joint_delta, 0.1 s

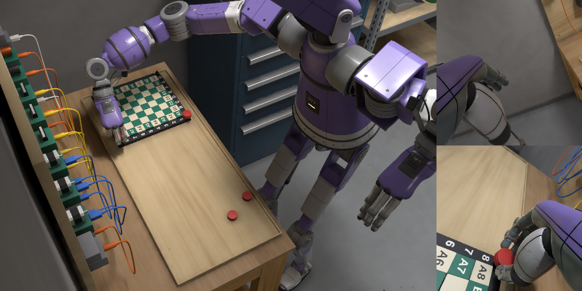R joints 66 61 -58 61 117 -70 -86, 475 -391 54, 0 4 -100, 34 94 3, 23, tips 16 27 124, 24 65 125, 6 65 125, -10 43 55. L joints 84 108 -26 124 106 -85 24, 302 385 433, 0 0 -100, -100 0 0, 96, tips 15 12 123, 21 -106 124, 4 -106 125, -13 -107 122. Torso joints 497. Base. Camera 914 570 1260, -42 -47 -77, -76 65 2

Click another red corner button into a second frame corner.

R498498500498500501498485t499509498i499496499m500496499r500499501
